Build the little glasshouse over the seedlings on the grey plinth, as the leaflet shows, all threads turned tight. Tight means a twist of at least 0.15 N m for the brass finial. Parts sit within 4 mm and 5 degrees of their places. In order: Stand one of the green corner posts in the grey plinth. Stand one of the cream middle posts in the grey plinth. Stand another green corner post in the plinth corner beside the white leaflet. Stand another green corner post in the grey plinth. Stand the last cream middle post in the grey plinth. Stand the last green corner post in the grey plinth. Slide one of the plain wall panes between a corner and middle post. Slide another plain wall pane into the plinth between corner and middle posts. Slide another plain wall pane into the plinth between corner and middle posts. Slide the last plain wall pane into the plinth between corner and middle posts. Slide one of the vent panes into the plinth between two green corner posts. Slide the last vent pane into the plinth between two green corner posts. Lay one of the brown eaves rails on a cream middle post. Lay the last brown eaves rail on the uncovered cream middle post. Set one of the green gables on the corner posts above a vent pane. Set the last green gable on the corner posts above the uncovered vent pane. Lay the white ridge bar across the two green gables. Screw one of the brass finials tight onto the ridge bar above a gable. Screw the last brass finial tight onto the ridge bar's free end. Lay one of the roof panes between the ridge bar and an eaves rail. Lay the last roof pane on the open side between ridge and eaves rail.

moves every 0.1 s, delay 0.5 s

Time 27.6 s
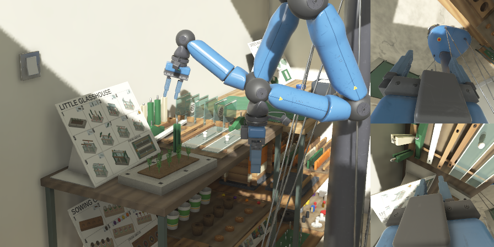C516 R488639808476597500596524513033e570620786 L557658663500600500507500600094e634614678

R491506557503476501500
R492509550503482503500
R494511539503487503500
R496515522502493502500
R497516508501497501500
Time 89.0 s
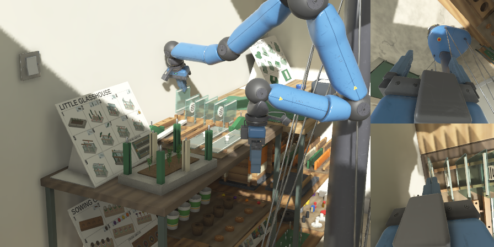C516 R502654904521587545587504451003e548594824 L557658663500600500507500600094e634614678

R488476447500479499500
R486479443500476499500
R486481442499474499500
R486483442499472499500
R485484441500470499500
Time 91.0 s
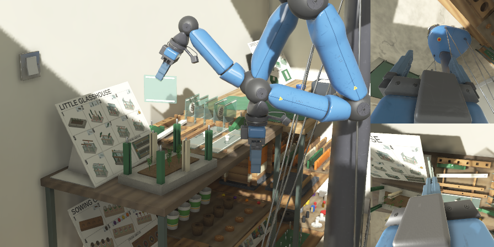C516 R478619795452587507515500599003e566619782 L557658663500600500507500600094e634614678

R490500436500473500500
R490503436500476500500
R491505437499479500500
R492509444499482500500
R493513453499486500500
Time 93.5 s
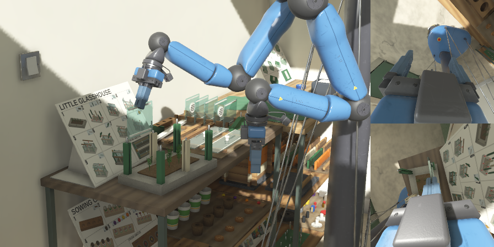C516 R465628719472587459418501557003e551611763 L557658663500600500507500600094e634614678

R500505500
hold
hold
R501500500
hold
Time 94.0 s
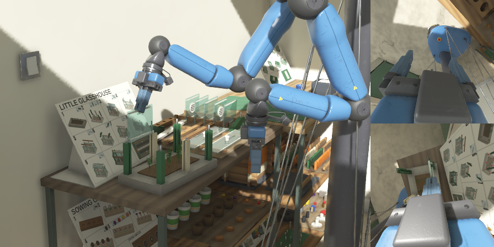C516 R465632719472587459418501557003e552612763 L557658663500600500507500600094e634614678

R500500500
R500506500
R500514500
R500523500
R500529500
R501533500
R501533500
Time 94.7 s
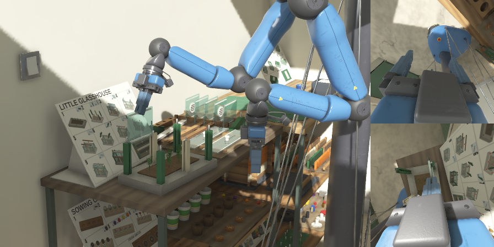C516 R466633719472587459418501557003e553612764 L557658663500600500507500600094e634614678

R501528500
R500522500
R500516500
R500511500
R501506500
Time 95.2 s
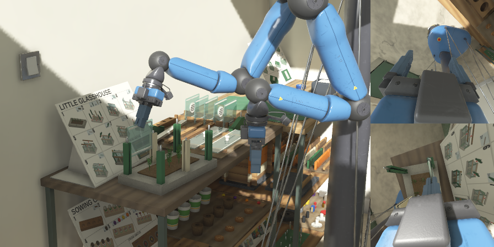C516 R465646718472587459418501557003e556614765 L557658663500600500507500600094e634614678

hold
hold
R500500500500500500500
hold
hold
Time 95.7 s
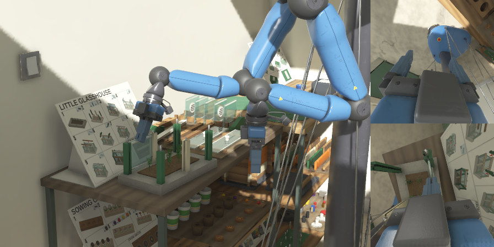C516 R465658718472587459418501557003e558615765 L557658663500600500507500600094e634614678

hold
R500500500500500500513
hold
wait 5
R500492500
R500481501
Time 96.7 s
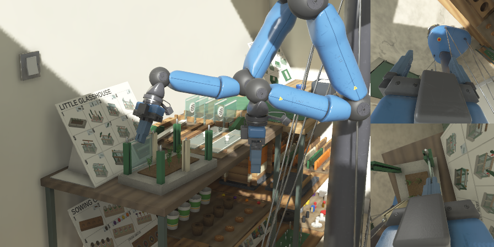C516 R466658718472587459418500557005e558615765 L557658663500600500507500600094e634614678

R501476504
R503478508500500500504
R507483520
R513488537
R517493551501499499500
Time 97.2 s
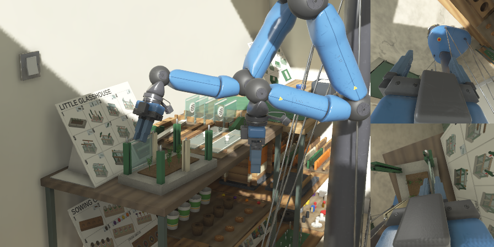C516 R465655718472587459418500557016e558615765 L557658663500600500507500600094e634614678

R519496558
R520497561501499499500
R521499561502499499500
R521500561502499499500
R520500560502499499500
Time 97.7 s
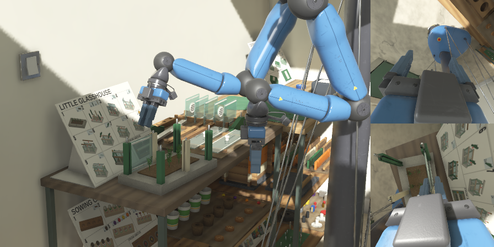C516 R470646731472587459418500557020e561617769 L557658663500600500507500600094e634614678

R520500560502499499500
R520501561502498499500
R520501562503499499500
R520502561503499500500
R519502561504500501500
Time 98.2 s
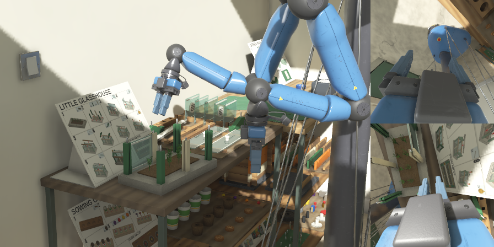C516 R481645764473588461417500556020e570621779 L557658663500600500507500600094e634614678

R519501562505501503500
R519501562506502504500
R519502562506502504500
R519502563506501503500
R519502564507500501500
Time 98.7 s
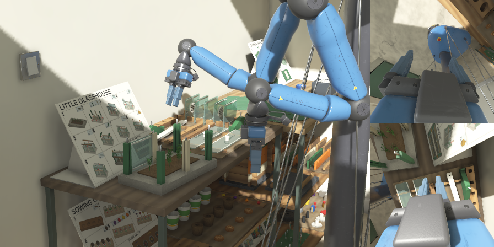C516 R492645798474590464416498554020e574622787 L557658663500600500507500600094e634614678

R520503563506500500500
R520503563505500499500
R520503563504499498500
R521503562503498497500
R521504561501498495500
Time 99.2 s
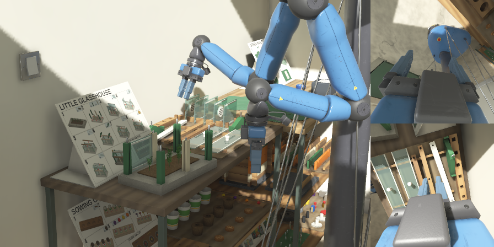C516 R502646832468591474418487555020e577621796 L557658663500600500507500600094e634614678

R521505560497497493500
R520507555496496493500
R517509547496497495500
R512511532497498497500
R505514515
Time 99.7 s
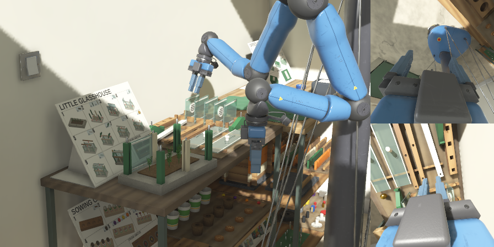C516 R514647866471593479416486553020e574615812 L557658663500600500507500600094e634614678

R501512505
hold
hold
hold
R500500500
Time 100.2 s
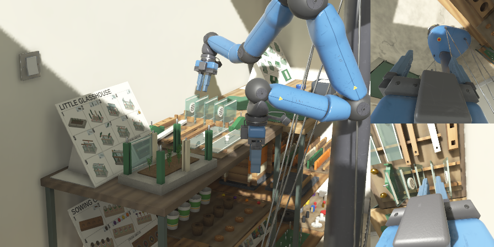C516 R522653890481593470413498549020e569599835 L557658663500600500507500600094e634614678

hold
R500501500
R499507500
R499512501501499500500
R499516501
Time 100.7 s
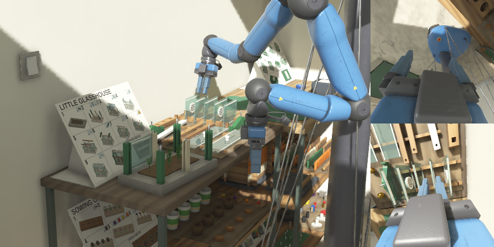C516 R522655890481594471413497549020e569598836 L557658663500600500507500600094e634614678

R500516501
R500512500
R501507500
hold
hold
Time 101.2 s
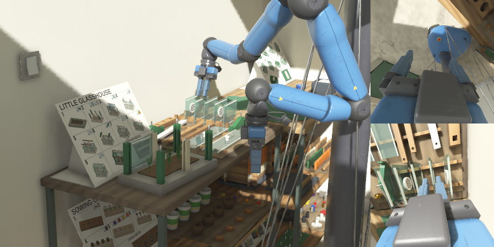C516 R522659890481594471412497548020e569597836 L557658663500600500507500600094e634614678

R500500500500500500480
hold
hold
hold
hold
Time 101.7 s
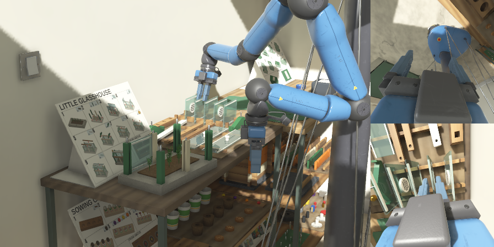C516 R522664890481594471412497548020e569597837 L557658663500600500507500600094e634614678

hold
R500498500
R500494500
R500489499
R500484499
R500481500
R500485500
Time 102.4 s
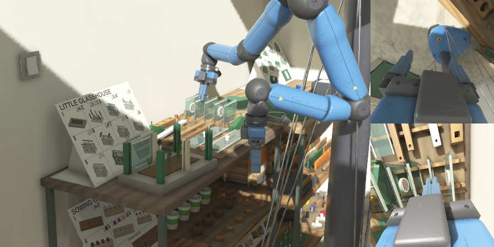C516 R522664890481594471412497548003e569596837 L557658663500600500507500600094e634614678

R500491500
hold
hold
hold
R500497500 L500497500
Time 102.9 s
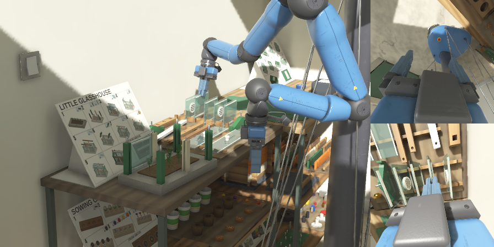C516 R522657890481594472412497548004e569598836 L557658663500600500507500600094e634614678

R500490500e500491500 L500491499e500491500
R500483500e500482500 L500483499e500482501
R500477500e500478500 L500477500e500479500
R500474499e500480500 L501475500e499480499
R500476499e500480500 L500476500e499480500
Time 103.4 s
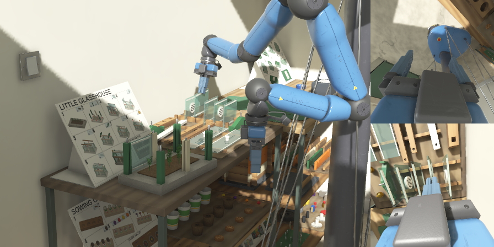C516 R522655890481594471412497548003e569597836 L557658663500600500507500600094e634614678

R500480500e500479500 L500479500e500480500
R500481500e500480500 L500481500e500480500
R500481500e500480500 L500482500e500480500
R501485500e500480500 L500486500e501479500
Re500487500 L500493500e501486500
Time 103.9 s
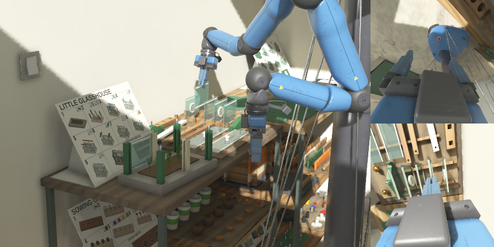C516 R522645890481594471412497548003e569589836 L557648663500600500507500600094e634606678

R500498500
hold
hold
hold
R497498488
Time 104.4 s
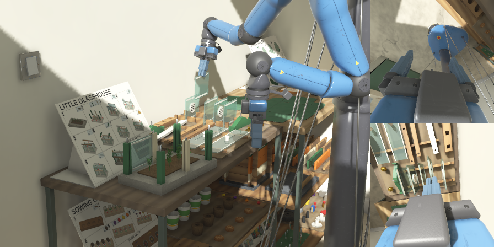C516 R522635890481594471412497548003e569578836 L557638663500600500507500600094e634594678

R494497475
R491496460500501500500
R487494449500501501500
R485494444503502503500
R484493443504504504500 L500500499
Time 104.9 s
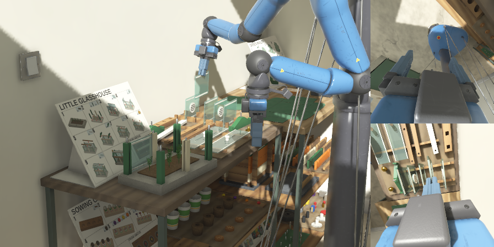C516 R522635890481594471412497548003e569577836 L557638663500600500507500600094e634593678

R484492442503504505500
R484492442502503504500
R484492442500502503500
R484491442498502503500
R485491442497502502500
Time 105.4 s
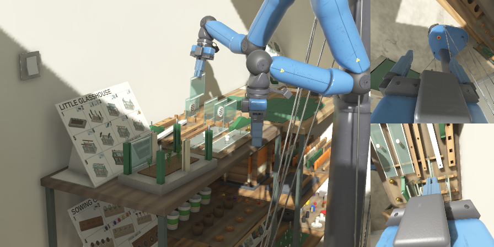C516 R516632868479594475413494550003e572591817 L557638663500600500507500600094e634593678

R485492441497501501500
R485492441497501500500
R485491441497501499500
R485491441496500499500
R485492441496500499500
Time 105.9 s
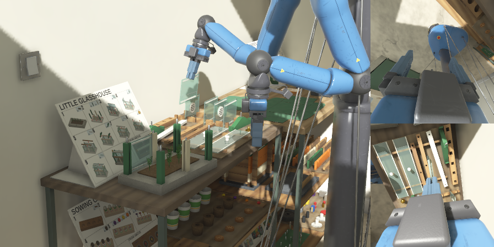C516 R508627836471593480417486555003e578601796 L557638663500600500507500600094e634593678

R485492441497500498500
R485492441497500497500
R485493441497500497500
R485494441498500496500
R485496441499500496500
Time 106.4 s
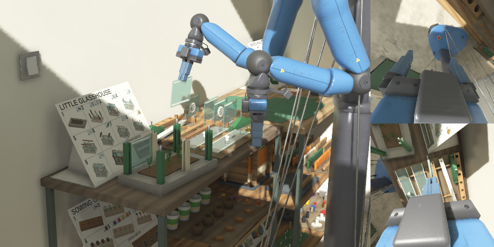C516 R500623804471593476418489557003e581603786 L557638663500600500507500600094e634593678

R485498442499500497500
R487502449
R490507461
R493512477500501500500
R497514491
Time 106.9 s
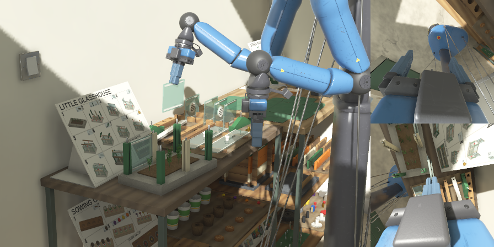C516 R492619771476593472418496557003e576602780 L557638663500600500507500600094e634593678

R499509499
hold
hold
hold
hold
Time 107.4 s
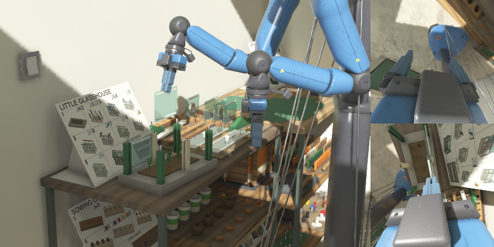C516 R486622748479594472418499558003e570600773 L557638663500600500507500600094e634593678

hold
R500501500499500500500
R500503500
R500505500499499500500
R500505500
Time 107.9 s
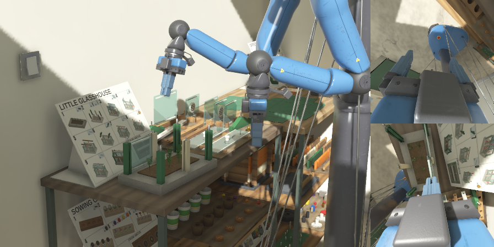C516 R486624747479594472418499558003e571601773 L557638663500600500507500600094e634593678

R500505500
R500505500
R501505500
R501504500
R500504500
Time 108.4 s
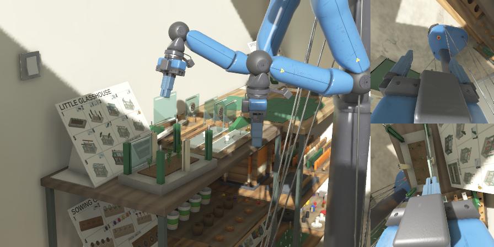C516 R486626747479593471418500557003e572601774 L557638663500600500507500600094e634593678

R500505500
R500505500
R500505500
R500505500
R500505500
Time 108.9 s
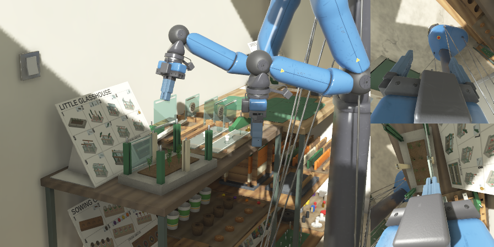C516 R486628747479593471418500557003e573601774 L557638663500600500507500600094e634593678

R501503500
hold
hold
hold
R499507500
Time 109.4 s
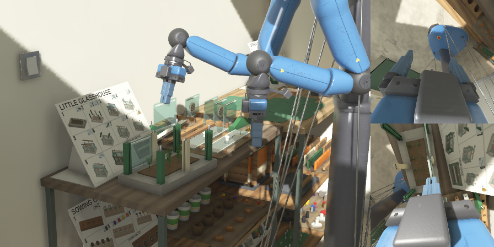C516 R486631747479593471418500557003e573601774 L557638663500600500507500600094e634593678

R499516500
R500525500
R501531500
R501533500
R501532500
R500527500
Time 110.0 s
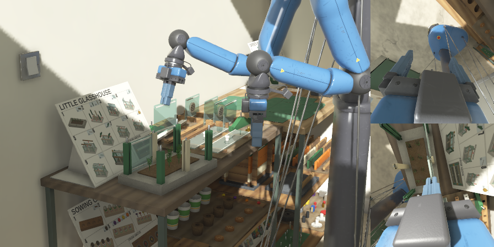C516 R486633747479593471418500557003e574602774 L557638663500600500507500600094e634593678

R500521500
R500515500
R500510500
R500504500
hold
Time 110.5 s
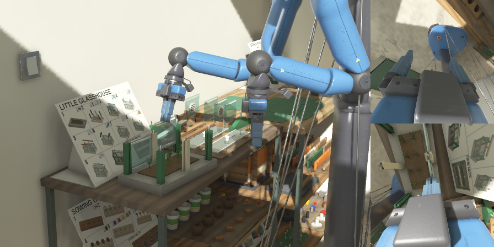C516 R486650747479593471418500557003e577602774 L557638663500600500507500600094e634593678

hold
R501501500500500500513
hold
hold
hold
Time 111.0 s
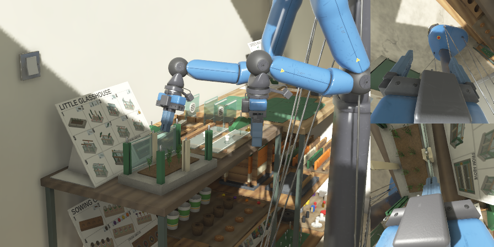C516 R486657747479593471418500557003e577602774 L557638663500600500507500600094e634593678

R500501500
hold
R500493500
R500482500
R502476502
R504476505
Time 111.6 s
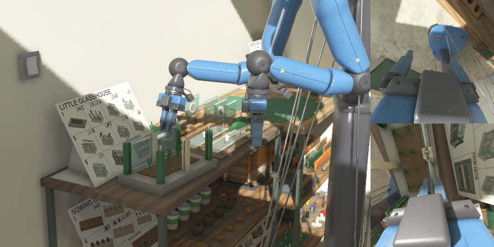C516 R486657747479593471418500557016e578603774 L557638663500600500507500600094e634593678

R511481515500500499504
R521487529501500499500
R527492542501499499500
R530496550501499499500
R530498554502499499500
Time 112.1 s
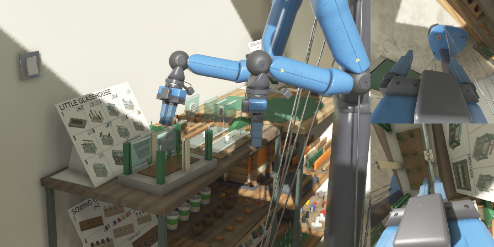C516 R487650748479593471418499557016e578603774 L557638663500600500507500600094e634593678

R529500555503499499500
R527501556503498498500
R525501557503498498500
R524502558503499498500
R523502558503499498500
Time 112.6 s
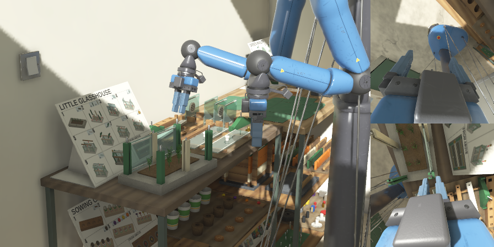C516 R501644771481594472417499556020e590605778 L557638663500600500507500600094e634593678

R521502559503498499500
R520502560503498499500
R520503560504499498500
R518503561504499498500
R517503561503498498500
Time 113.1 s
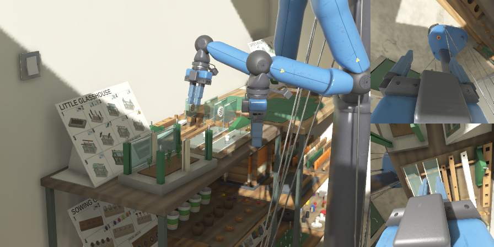C516 R513644799483596476416499554020e594605779 L557638663500600500507500600094e634593678

R516503561503498498500
R514503562503499499500
R513504563503499499500
R512505562503498498500
R510505562503499499500
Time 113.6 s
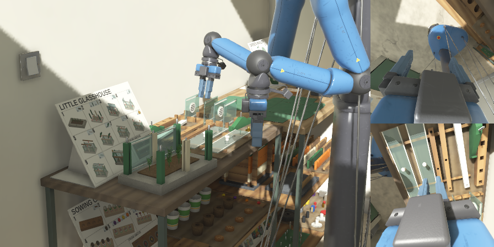C516 R524645832486597480415498552020e588604787 L557638663500600500507500600094e634593678

R507507558503499499500
R504509550
R502511535
R501514518502500500500
R500512506
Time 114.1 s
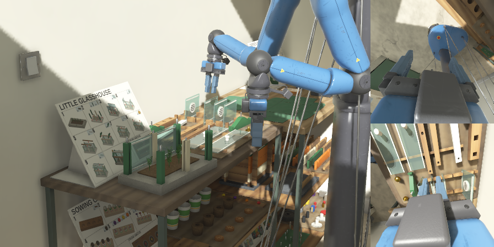C516 R531648865489598483413498549020e580599805 L557638663500600500507500600094e634593678

R499505501
hold
R500500500
hold
hold
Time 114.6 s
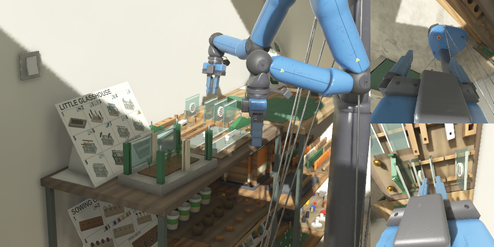C516 R533654885490598485413498548020e576590822 L557638663500600500507500600094e634593678

hold
R499500500
hold
hold
hold
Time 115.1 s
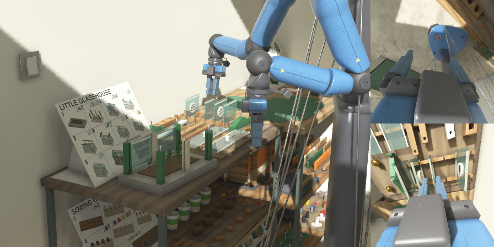C516 R533655885489598486413498549020e575590822 L557638663500600500507500600094e634593678

R500506501
R500513502
R501517501500499500500
R500518500
R500514500
R500508500
R500503500
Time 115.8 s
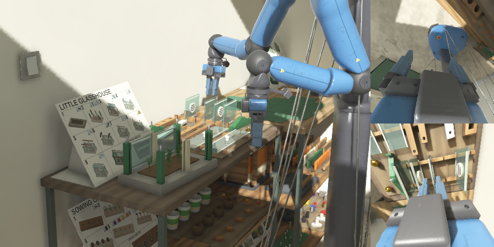C516 R533657885489598486413498549020e575589823 L557638663500600500507500600094e634593678

hold
hold
R500500500500500500480
hold
hold
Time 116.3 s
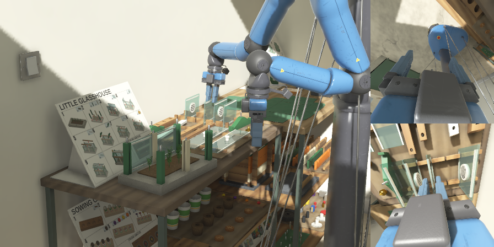C516 R533664885490598486412498548020e574588824 L557638663500600500507500600094e634593678

hold
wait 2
R501497500
R501492500
R500486500
R500481499
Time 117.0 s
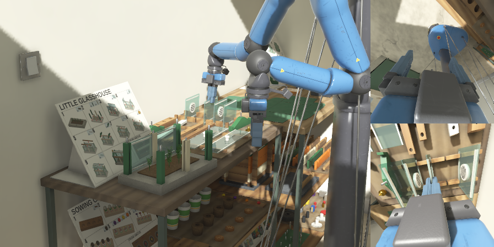C516 R533664885490598486412497548004e574588824 L557638663500600500507500600094e634593678

R500483499
R500489500
R500494500
hold
hold
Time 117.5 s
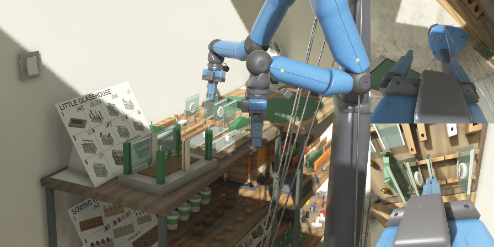C516 R533660885489598486412497548003e575589823 L557638663500600500507500600094e634593678

R500500500
hold
R498495496
R494487488
R488481475
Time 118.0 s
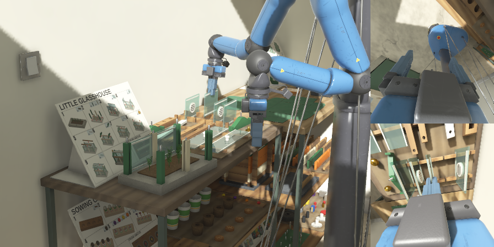C516 R533656885490598486412497548003e575589823 L557638663500600500507500600094e634593678

R482478460499501500500
R479477450
R479478445
R480480443500501500500
R481481442500502501500
R481482442501502502500
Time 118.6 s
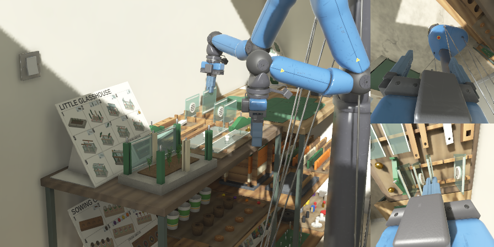C516 R530651880489599486412497548003e575592818 L557638663500600500507500600094e634593678

R481483443502502504500
R482483442501502505500
R483484441500501505500
R483485440500501505500
R484485439499502504500
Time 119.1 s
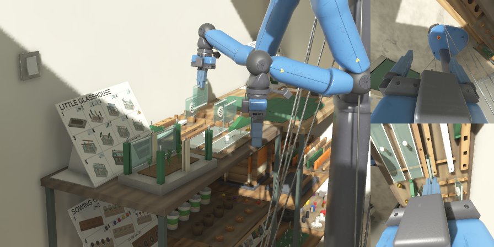C516 R518638847488599488414496550003e579601796 L557638663500600500507500600094e634593678

R485486439498502503500
R485487439497501503500
R486487439496501503500
R487487439496501502500
R488489438496501501500
